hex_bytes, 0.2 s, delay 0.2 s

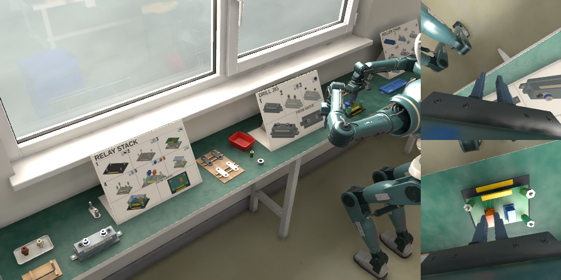R 808 1183 1889, -1 100 0, -80 -1 -61, 15. L 571 1099 1526, 0 100 0, -98 0 18, 24. Base. Camera 1229, 0 61 79, 100 0 0

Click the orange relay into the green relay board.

7FF8017B3800800800F06800800800800800800C8A800800800
